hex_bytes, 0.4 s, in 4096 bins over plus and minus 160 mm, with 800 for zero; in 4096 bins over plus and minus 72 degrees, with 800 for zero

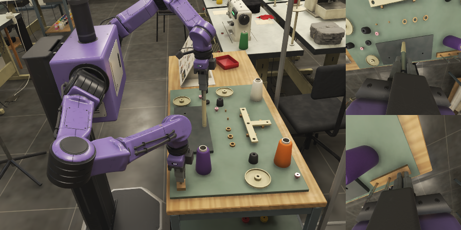R -32 730 686, 0 100 0, -25 0 -97, 7. L 77 563 1001, 0 100 0, -33 0 -95, 17. Base. Camera 1589, -4 57 82, 100 8 0

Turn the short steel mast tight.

800800800800800800FFB8008008008007FF6DAB3B800800800
